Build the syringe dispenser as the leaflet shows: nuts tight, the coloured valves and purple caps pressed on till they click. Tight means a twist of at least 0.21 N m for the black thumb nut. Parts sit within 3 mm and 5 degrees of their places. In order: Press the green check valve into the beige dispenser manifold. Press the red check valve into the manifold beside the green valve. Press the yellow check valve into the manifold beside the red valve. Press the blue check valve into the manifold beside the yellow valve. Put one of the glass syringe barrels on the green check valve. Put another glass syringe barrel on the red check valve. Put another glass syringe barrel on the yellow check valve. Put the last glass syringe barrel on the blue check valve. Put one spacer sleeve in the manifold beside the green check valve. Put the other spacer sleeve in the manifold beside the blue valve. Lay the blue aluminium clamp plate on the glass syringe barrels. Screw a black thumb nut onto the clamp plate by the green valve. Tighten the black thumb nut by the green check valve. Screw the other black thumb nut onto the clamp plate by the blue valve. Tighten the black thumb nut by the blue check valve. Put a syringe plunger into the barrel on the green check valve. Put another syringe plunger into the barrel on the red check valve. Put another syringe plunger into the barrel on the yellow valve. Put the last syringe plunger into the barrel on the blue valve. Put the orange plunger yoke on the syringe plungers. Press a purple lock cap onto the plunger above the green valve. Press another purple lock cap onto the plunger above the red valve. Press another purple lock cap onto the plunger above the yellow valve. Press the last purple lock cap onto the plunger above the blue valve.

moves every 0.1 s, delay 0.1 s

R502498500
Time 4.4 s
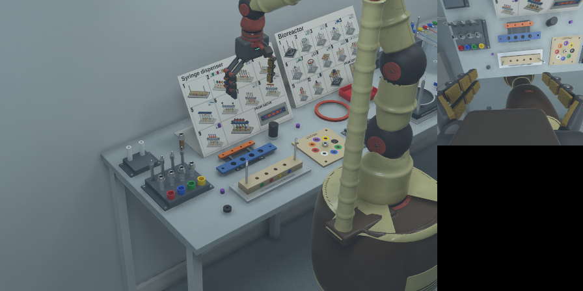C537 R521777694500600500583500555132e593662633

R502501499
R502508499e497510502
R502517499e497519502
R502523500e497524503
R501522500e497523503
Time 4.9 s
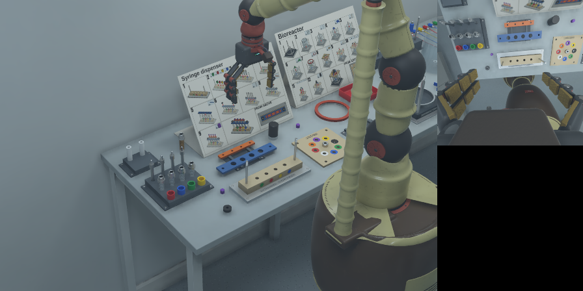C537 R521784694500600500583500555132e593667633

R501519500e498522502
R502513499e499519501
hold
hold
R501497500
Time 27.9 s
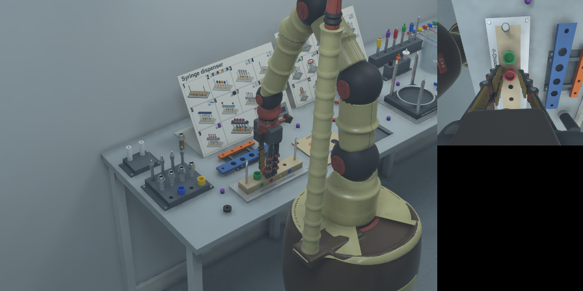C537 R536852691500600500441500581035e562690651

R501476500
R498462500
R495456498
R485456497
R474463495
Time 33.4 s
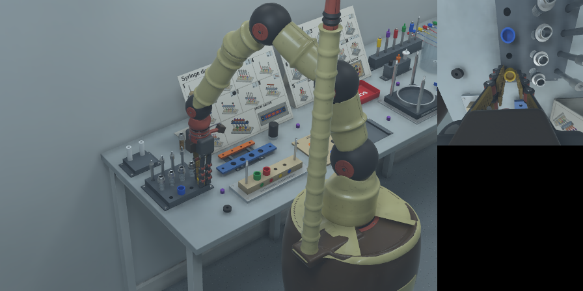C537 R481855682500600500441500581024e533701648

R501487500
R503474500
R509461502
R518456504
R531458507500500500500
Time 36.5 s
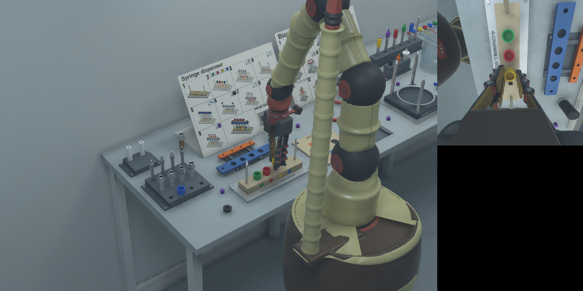C537 R544848697500600500441500581024e568688651

R501512499
R501511499
R501511499
R501510500
R501510500
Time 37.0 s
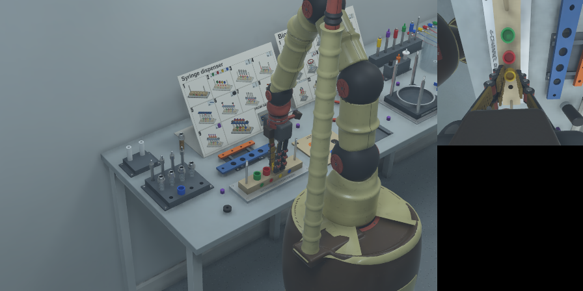C537 R544852697500600500441500581024e566691654

hold
hold
R501505499
R501500499
R501498499
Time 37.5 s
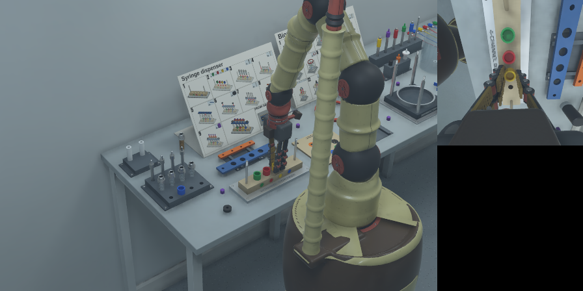C537 R544852697500600500441500581024e566691654

R501496500
hold
hold
R501496500500500501511
hold
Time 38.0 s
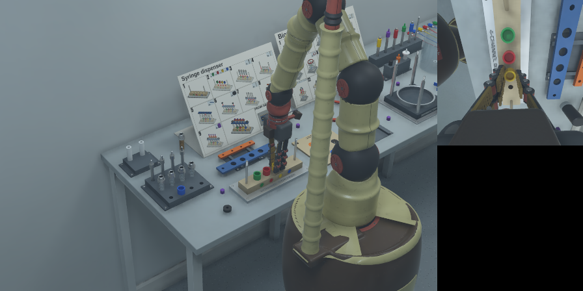C537 R544852697500600500441500581024e566691654

hold
hold
hold
hold
hold
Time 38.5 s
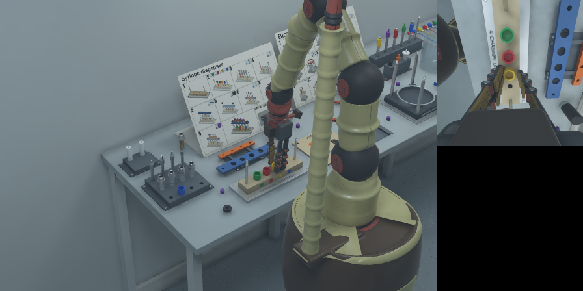C537 R544851698499600500441500581035e567690653

hold
hold
hold
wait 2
R501499498
hold
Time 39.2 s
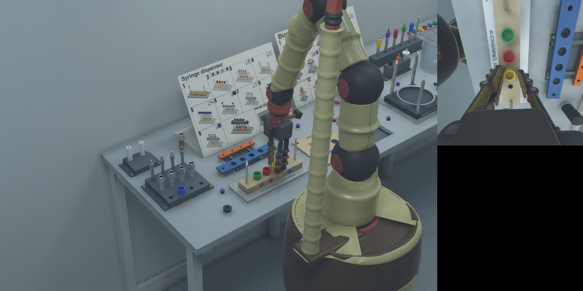C537 R544852697499600500441500581035e567690653

hold
hold
R501487500
R501474499
R498460499
R493455496
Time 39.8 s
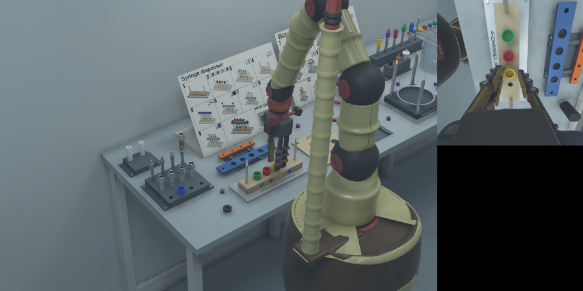C537 R544845697499600500441500581035e570686647

R480456493
R468464489
R458475485
R452484483
R449493482
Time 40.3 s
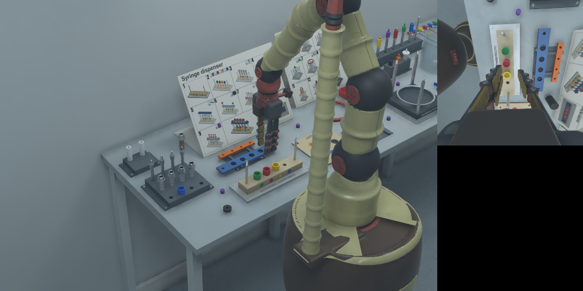C537 R529827692500600501441499581035e569680635

R448499481
R449503481
R449505481
R450506481
R449507481500500501500
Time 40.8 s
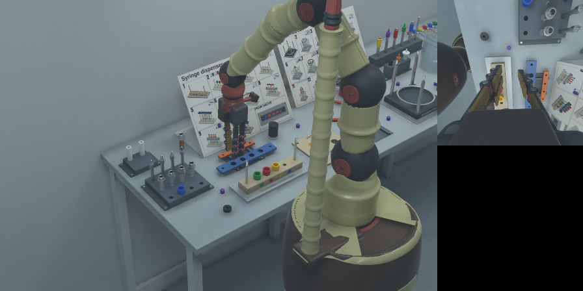C537 R502828683500600500441500581035e556684636

R449508481
R449510481
R451514482
R455520483
R463528486
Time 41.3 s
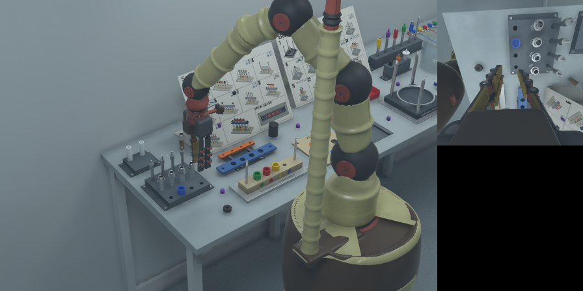C537 R476834674501600501441500581035e538692637

R472533489
R484530494
R494522497
R500511499
hold
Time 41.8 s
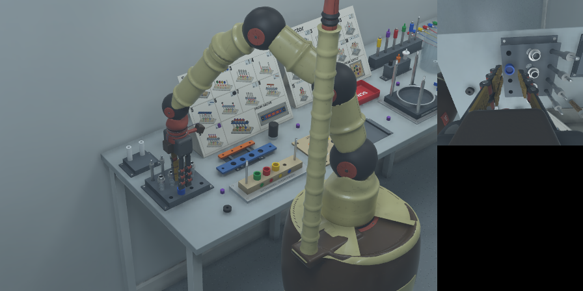C537 R465848671500600500441500581035e528700640

hold
hold
hold
hold
hold
R501498500
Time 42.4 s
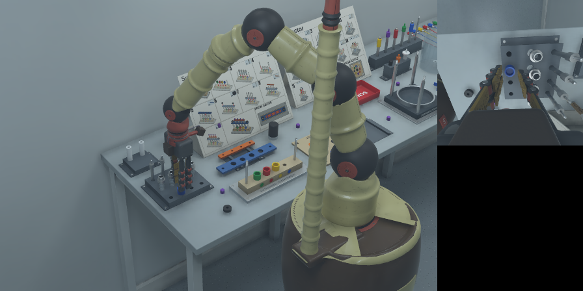C537 R465849671500600500441500581035e528700640

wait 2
R501506500
R502513499
R502515499
R501510499
R501504500
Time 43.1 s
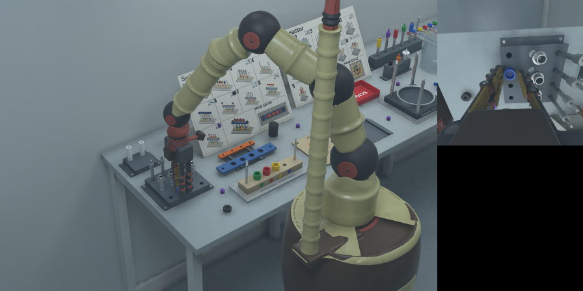C537 R465854670500600500441500581035e525703641

hold
hold
R502498499500500500465
hold
hold
hold
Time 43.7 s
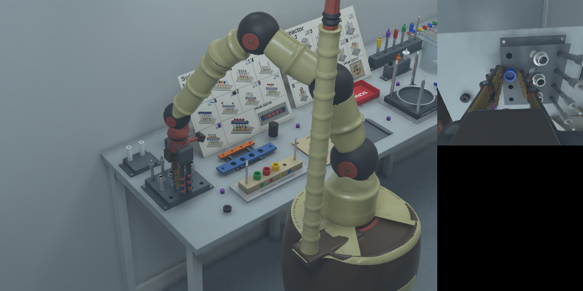C537 R465855670500600500441500581032e525704641

hold
hold
hold
hold
hold
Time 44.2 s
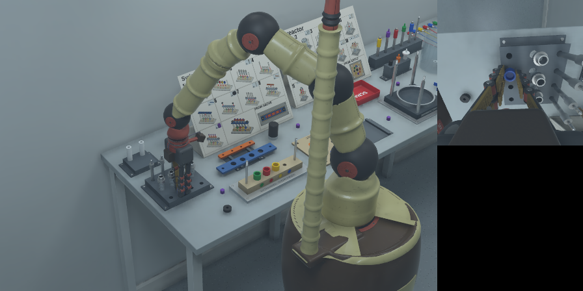C537 R465855670500600500441500581024e525704641

hold
hold
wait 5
R502486500
R504473501
R510459503
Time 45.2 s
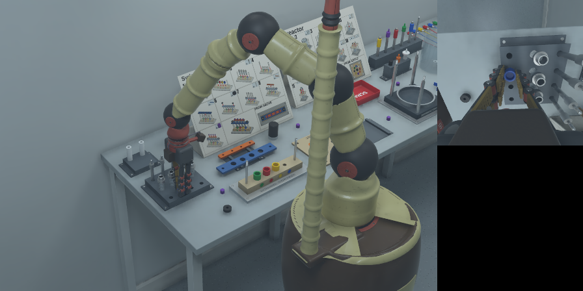C537 R465852671500600500441499581024e528701640

R520456506
R531458512
R543466516
R550476519
R553484521
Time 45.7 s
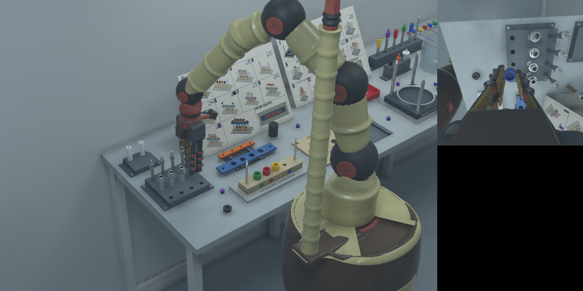C537 R477834675499600500441499581024e542690637

R555491521
R556495521
R557497521
R557497521
R557496521
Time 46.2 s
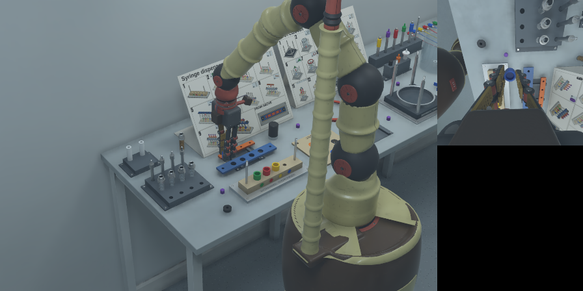C537 R507829686499600500441499581024e561683637

R557497521
R557500521
R556504521
R554510521
R551518519
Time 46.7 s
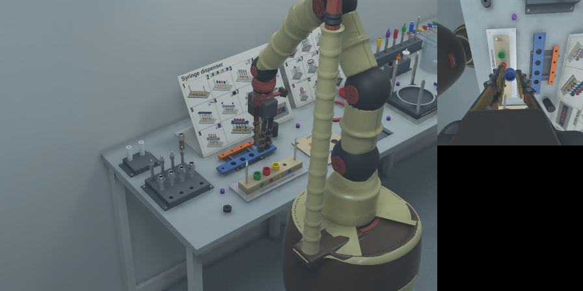C537 R536830697499600500441499581024e572682639

R542529515500500499500
R531536511
R518534506
R508525503
R503513500
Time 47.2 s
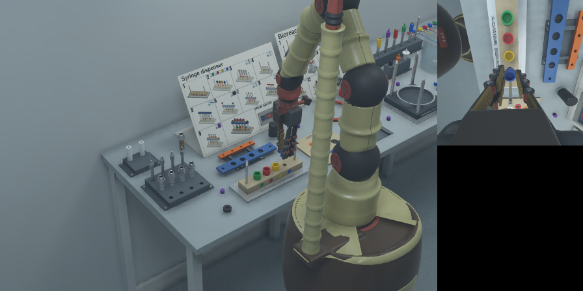C537 R552845703499600499441500581024e573688652

hold
hold
hold
hold
hold
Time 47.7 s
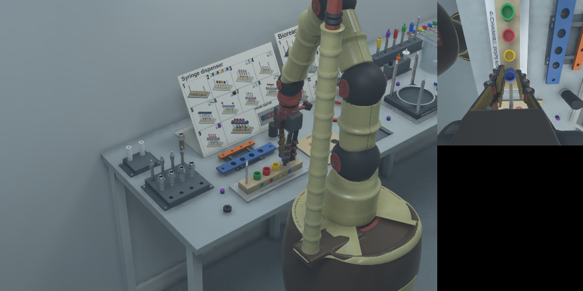C537 R552847703500600500441500581024e572689653

R500499499
R500499499
hold
hold
R501504500
R501508500
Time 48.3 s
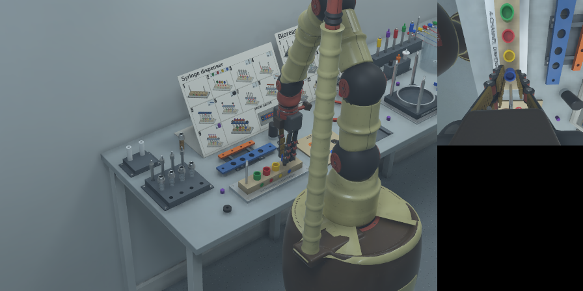C537 R552848703500600500441500581024e572689654

R501511499
R500510500
R500512499
R501510499
R501510499
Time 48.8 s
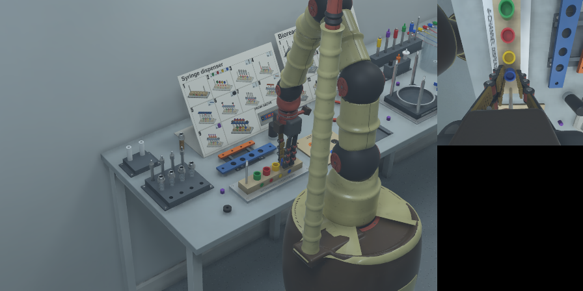C537 R552852703500600500441500581024e570692657

hold
hold
R501505499
R501501499
R501498499
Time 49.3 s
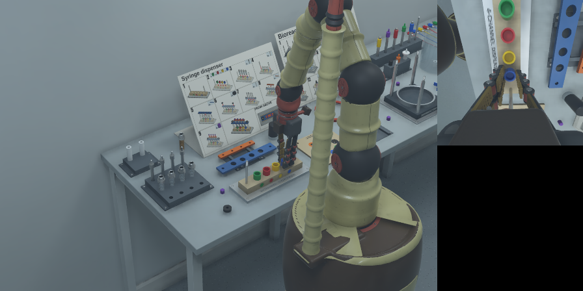C537 R552852703500600500441500581024e570692657

R501497500
hold
hold
R501497500500500500511
hold
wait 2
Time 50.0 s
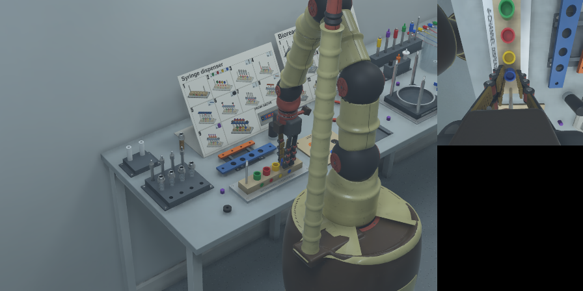C537 R552852703500600500441500581024e571691656

hold
hold
hold
hold
hold
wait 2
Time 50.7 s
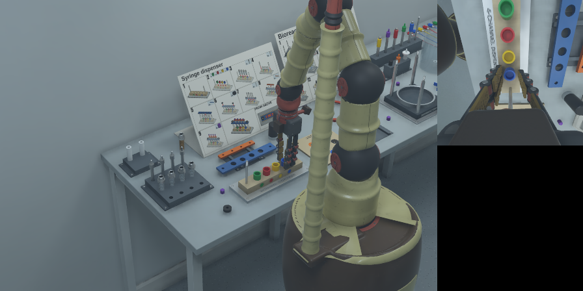C537 R552852704500600500441500581035e571691656

hold
R501498498
hold
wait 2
R500487499
R498475499
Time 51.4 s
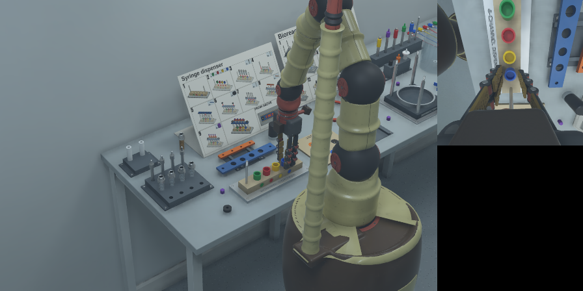C537 R552850703500600500441500581035e571690655

R487468498
R473471495
R458480494
R448488493
R443493492
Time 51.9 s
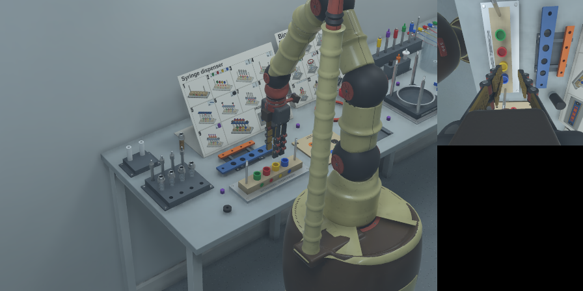C537 R536838701500600500441500581035e567686647

R442493492
R443494491
R443494491
R443494492
R443494493
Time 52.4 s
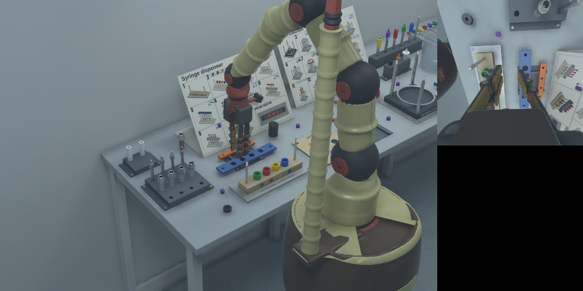C537 R506835697501600500441500581035e554689646

R443495492
R444496492
R447501492
R454507493500500501500
R469514495
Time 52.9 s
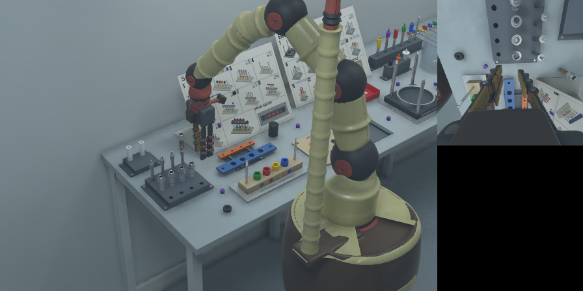C537 R478836693501600500441501581035e539695647

R485516498
R497511499
hold
hold
hold
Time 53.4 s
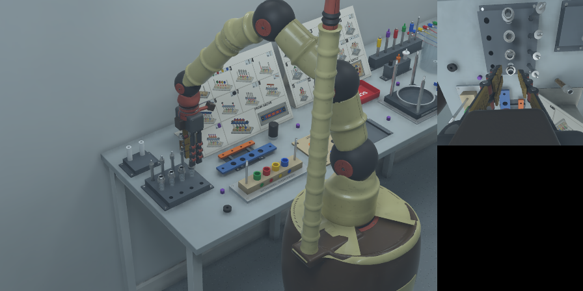C537 R474840693500600500441500581035e535698649

hold
R500499501
hold
hold
hold
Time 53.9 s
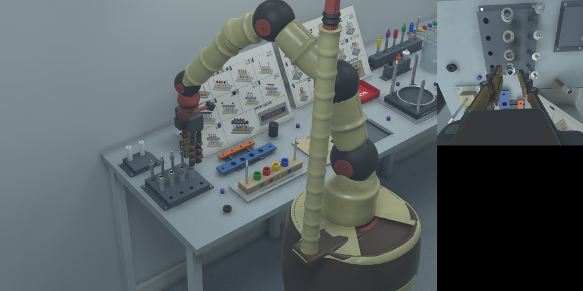C537 R473841693500600500441500581035e535699649

R502505500
R502513500
R502517500
R501516500
R501513499
R502509499
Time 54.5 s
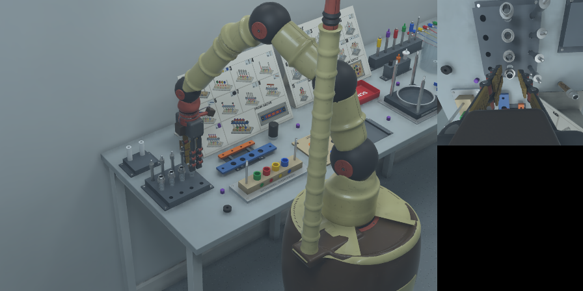C537 R473848693500600500441500581035e532703651

hold
hold
hold
R501498500500500500465
hold
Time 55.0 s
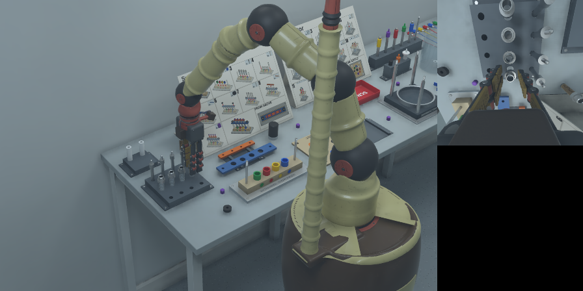C537 R473850693500600500441500581035e531703652

hold
hold
hold
hold
Re495499503
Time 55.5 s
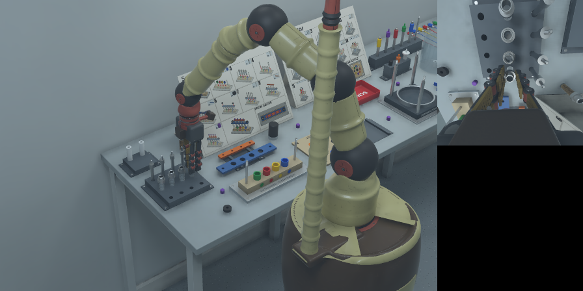C537 R473850693500600500441500581023e531703652

hold
hold
R502499499
hold
hold
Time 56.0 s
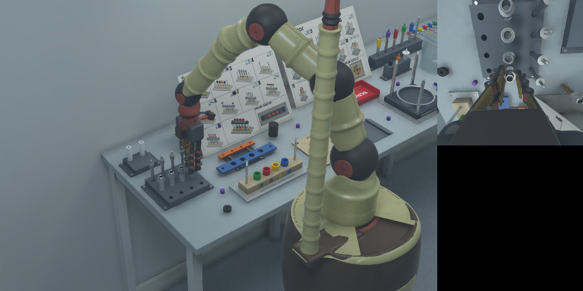C537 R473850693500600500441500581022e531703652

hold
R501488500
R502477500
R507465499
R514460498
R527460497
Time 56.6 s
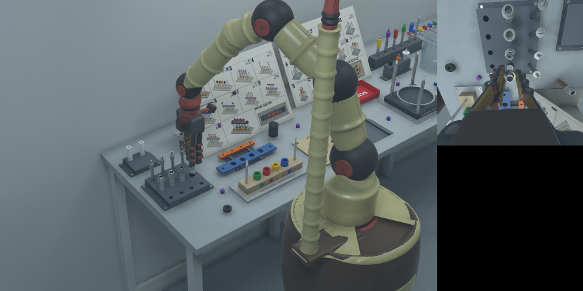C537 R476838693500600500441500581022e537696648

R540466495
R550476493
R554484493
R556490492
R556493492
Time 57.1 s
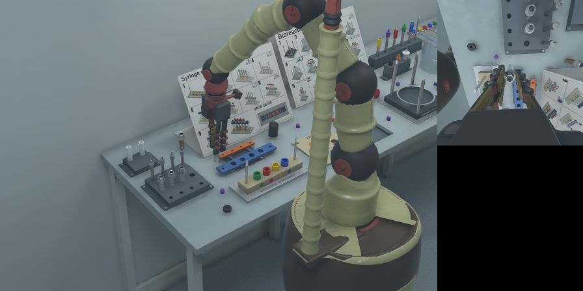C537 R500827690499600500441499581022e556684639

R556496492
R555500493
R550509494
R541518495
R526522497
